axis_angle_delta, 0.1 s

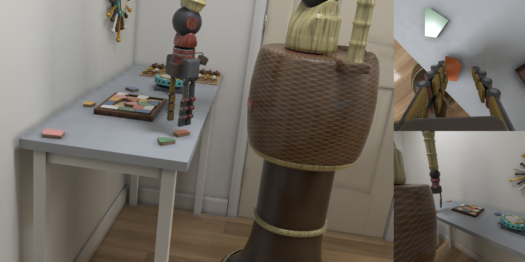R 440 93 56, 0 -1 -100, 64 -77 1, 46. Base. Camera 601 1467 457, -15 -94 -30, -99 13 10

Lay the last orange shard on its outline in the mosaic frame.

position: -0.6 0.9 -0.4; rotation: 0.24 0.01 -0.97 2.3
base: 0.0 0.0 0.0
